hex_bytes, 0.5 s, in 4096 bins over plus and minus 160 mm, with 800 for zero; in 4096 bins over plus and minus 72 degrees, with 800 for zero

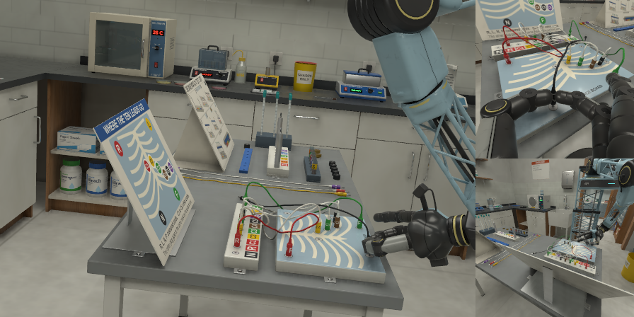R 321 442 1177, -76 40 52, 56 -1 83, 2, tips 0 -16 158, 30 95 176, 0 10 161, -30 95 176. Camera 1298, 2 24 97, 100 -9 0

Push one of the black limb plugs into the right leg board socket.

7CF80079B800800800FFF800800800800800800800800800800800800
